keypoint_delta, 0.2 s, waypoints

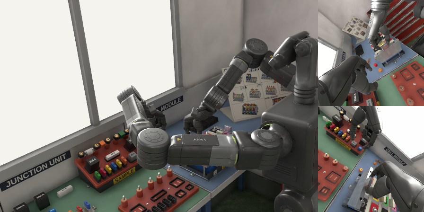R 86 698 1202, 0 100 -1, -70 0 72, 15, tips 15 27 124, 15 68 125, 6 45 63, -11 43 56, -22 42 51. L -61 669 1194, 0 100 0, -71 0 -70, 24, tips 15 -19 124, 15 -74 126, 6 -43 74, -10 -40 66, -22 -39 59. Base. Camera 1724, -3 41 91, 100 8 0

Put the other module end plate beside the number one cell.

R499506499491500509510501489t502519495i503481494m500500500r500500500l501499500 L500500500497500497504500504t500501500i500500500m500500500r500501499l500500500 B500500500
